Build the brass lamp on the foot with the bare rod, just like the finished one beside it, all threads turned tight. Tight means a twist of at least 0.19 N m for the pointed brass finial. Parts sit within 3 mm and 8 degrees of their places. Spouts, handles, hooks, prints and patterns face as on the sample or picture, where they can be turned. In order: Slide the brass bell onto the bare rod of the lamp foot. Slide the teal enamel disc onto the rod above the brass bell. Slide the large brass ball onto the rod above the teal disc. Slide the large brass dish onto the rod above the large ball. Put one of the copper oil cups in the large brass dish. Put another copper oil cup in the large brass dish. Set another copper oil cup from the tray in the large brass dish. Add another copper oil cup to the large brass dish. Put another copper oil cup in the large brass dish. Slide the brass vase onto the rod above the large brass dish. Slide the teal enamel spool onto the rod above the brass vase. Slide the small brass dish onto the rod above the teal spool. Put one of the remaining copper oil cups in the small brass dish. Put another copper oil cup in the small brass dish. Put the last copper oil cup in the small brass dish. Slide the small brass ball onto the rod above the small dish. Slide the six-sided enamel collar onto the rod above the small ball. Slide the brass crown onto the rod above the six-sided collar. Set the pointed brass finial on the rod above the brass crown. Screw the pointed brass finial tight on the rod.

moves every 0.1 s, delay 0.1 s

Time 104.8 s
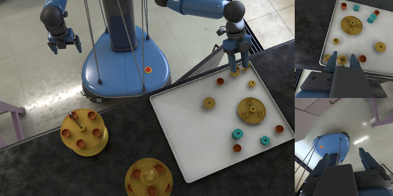C569 R409768409500600500400500491094e403727487 L587751381525577441408500460043e513735460

L500508500
L500506500
L500503500
hold
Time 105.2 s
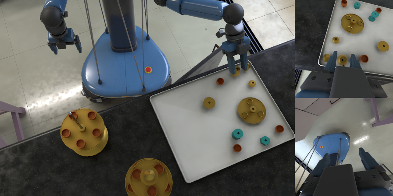C569 R409768409500600500400500491094e403727487 L588754381525577441408500460043e512735460

hold
hold
L500500500500500500468
hold
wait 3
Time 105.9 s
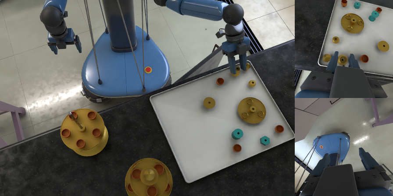C569 R409768409500600500400500491094e403727487 L588755381525577441408500460029e512735461

hold
L499496501
L499488500
L495479497
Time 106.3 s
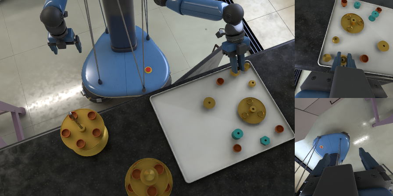C569 R409768409500600500400500491094e403727487 L587754381525577441408500460020e512735461

L486472492
L476470486
L466473480
L460478475499501500500
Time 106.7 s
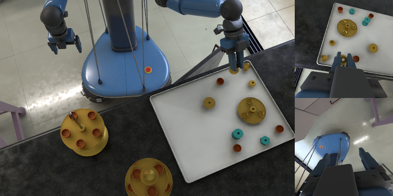C569 R409768409500600500400500491094e403727487 L582744378526577441408500460020e513735459

L459481474499502500500
L459482474
L458482473500502500500
L458481473
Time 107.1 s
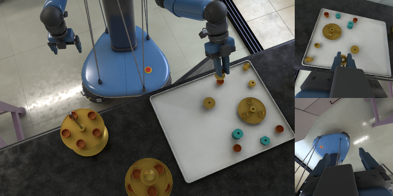C569 R409768409500600500400500491094e403727487 L564735366525577441408500461020e515735457

L459481473
L459481474500501501500
L459481474500502501500
L459480474
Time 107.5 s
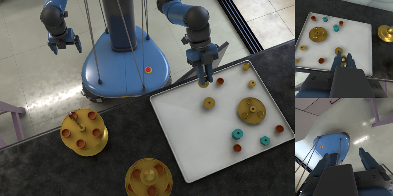C569 R409768409500600500400500491094e403727487 L546727354524577441407500463020e516734447

L459479475
L458479476500501500500
L459478476499502500500
L459478476
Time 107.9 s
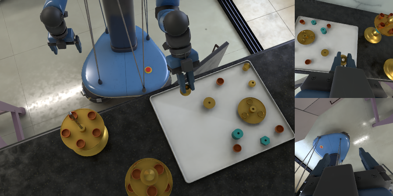C569 R409768409500600500400500491094e403727487 L528718343523577441407500464020e514731432

L459478477500501500500
L458477479500501500500
L457476479500502500500
L457477480
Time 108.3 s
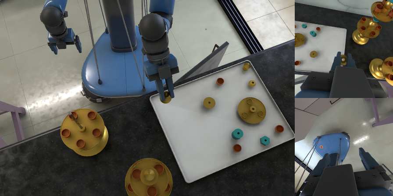C569 R409768409500600500400500491094e403727487 L510709332522577440406500465020e506725418

L457477481
L457476482499501501500
L457476483
L456477484500501500500
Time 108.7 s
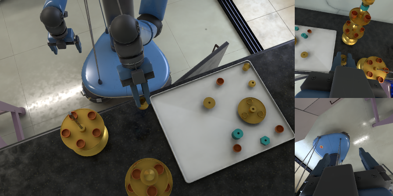C569 R409768409500600500400500491094e403727487 L491699323521577440406500467020e495716406

L455477485500502500500
L455477487
L454478488
L453479489500501500500
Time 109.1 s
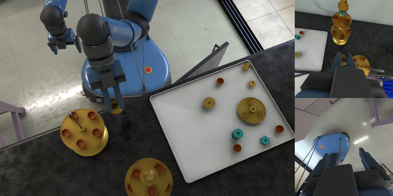C569 R409768409500600500400500491094e403727487 L472689316520577439405500468020e483705398

L454479491
L457482493
L462486495499501500500
L471490498
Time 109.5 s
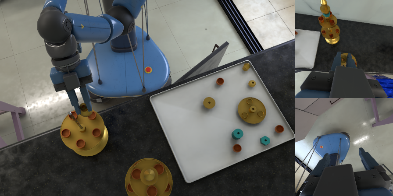C569 R409768409500600500400500491094e403727487 L452681311520577439405500469020e471692394

L481493499
L490496499
L496499500
hold
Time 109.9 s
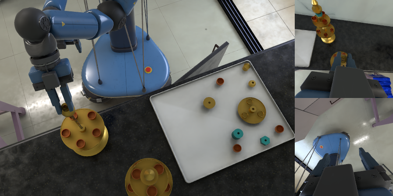C569 R409768409500600500400500491094e403727487 L442678310520577439405500470020e466686394

hold
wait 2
L500500501
L500501501500500501500
L500502501
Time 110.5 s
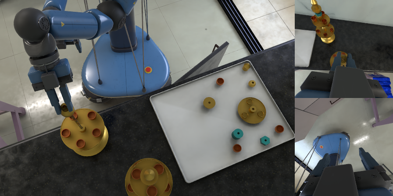C569 R409768409500600500400500491094e403727487 L442678310520577439405500470020e466687394

L500503500
L500504500
L500506501
L500508501
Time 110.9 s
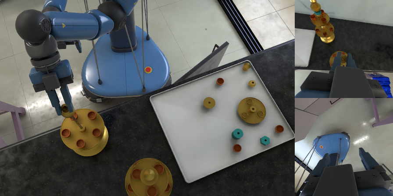C569 R409768409500600500400500491094e403727487 L442680310519577439405499470020e466688395

L500512501
L500519500
L500527500
L500535500
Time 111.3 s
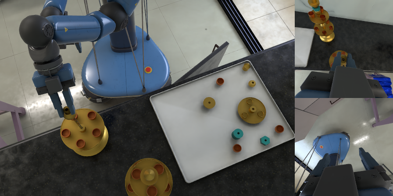C569 R409768409500600500400500491094e403727487 L442686310519577439405499470020e467691396

L500542501
L500545501
L500545501
L500541501
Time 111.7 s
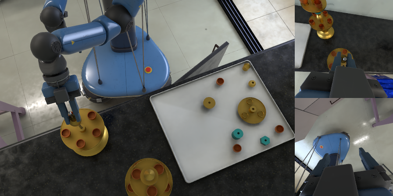C569 R409768409500600500400500491094e403727487 L442704310519577439405499470020e471700401

L500533501
L500523501
L500514501
L500507501
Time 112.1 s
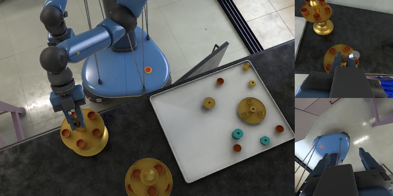C569 R409768409500600500400500491094e403727487 L442719310519577439405499470020e474706405

L500502500
hold
hold
L500501500500500500526
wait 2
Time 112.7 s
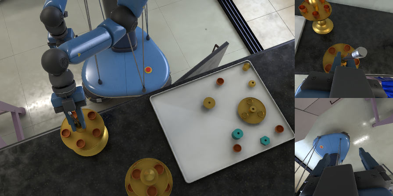C569 R409768409500600500400500491094e403727487 L442721310519577439405499470020e474707406

hold
hold
L501499500
hold
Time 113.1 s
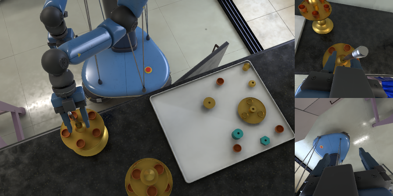C569 R409768409500600500400500491094e403727487 L442722310519577439405500470046e474707406

hold
L499496503
L497490508
L497484517
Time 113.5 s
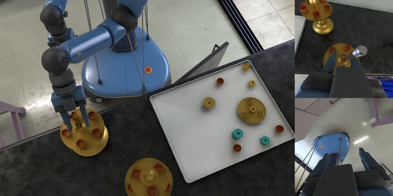C569 R409768409500600500400500491094e403727487 L442720311519577439405499470046e474707406

L498479528
L505485534500499500500
L516499535500498500500
L529512529501497499500
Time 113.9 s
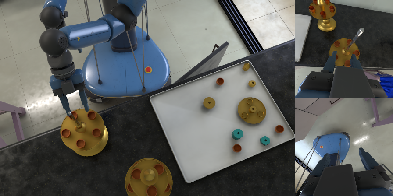C569 R409768409500600500400500491094e403727487 L442714323519577439405499469046e474710410

L541520520501497499500
L549523510
L552521503500498500500
L553516498500498500500
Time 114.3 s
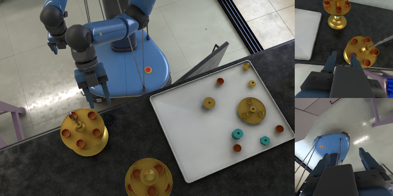C569 R409768409500600500400500491094e403727487 L460722331521577440406500466046e484721419

L553513495500498500500
L554510493500498499500
L554508491500498499500
L553507490
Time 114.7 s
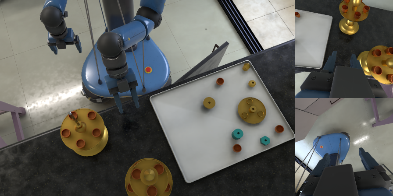C569 R409768409500600500400500491094e403727487 L484727329523577440407500464046e496726424

L553505489500499500500
L554505489
L554505489500499500500
L553505489
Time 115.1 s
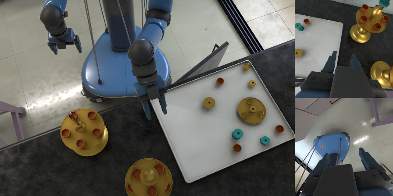C569 R409768409500600500400500491094e403727487 L508730324524577441407500463046e506728425

L553505489500499499500
L553505489
L553506489499499500500
L553508490
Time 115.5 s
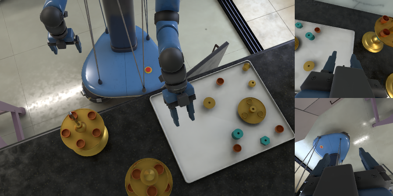C569 R409768409500600500400500491094e403727487 L531733320525577441408500462046e513728424

L553510491500499500500
L552512492
L552514493
L551517494
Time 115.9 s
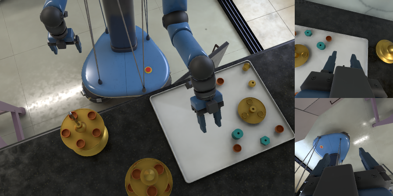C569 R409768409500600500400500491094e403727487 L555738316525577441408500461046e522727421

L550520496
L545521497
L538520498
L528517500
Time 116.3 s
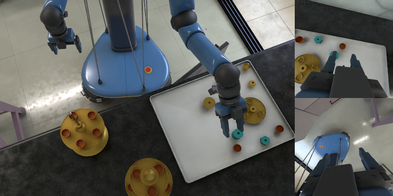C569 R409768409500600500400500491094e403727487 L576747315525577441408500461046e530725420

L518513500
L509508501
L503503500
hold
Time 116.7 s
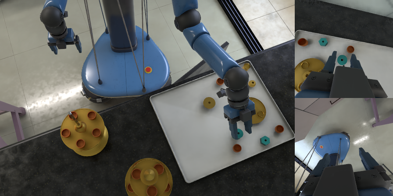C569 R409768409500600500400500491094e403727487 L583751315525577441408500461046e533724419

L500500500
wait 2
L500504501
L500507501
L500509501
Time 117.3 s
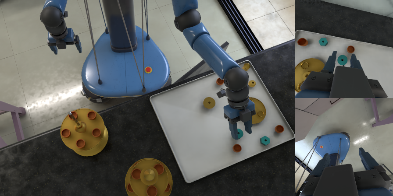C569 R409768409500600500400500491094e403727487 L583752315525577441408500461046e533724419

L500509500
L499510500
L499509500
L500506500
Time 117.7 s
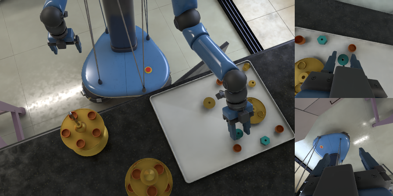C569 R409768409500600500400500491094e403727487 L583757315525577441408500461046e533724420

L500503500
hold
hold
hold
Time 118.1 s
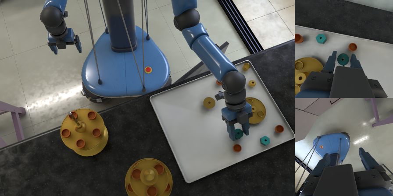C569 R409768409500600500400500491094e403727487 L583759315525577441408500461046e533724420

L500499500500499500480
hold
hold
hold
hold
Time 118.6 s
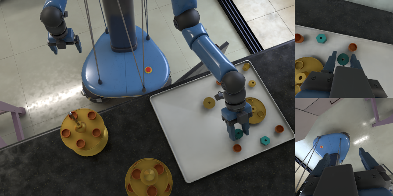C569 R409768409500600500400500491094e403727487 L583758315526577441408500460042e533724420

hold
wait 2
L500496500
L500488500
L494478500
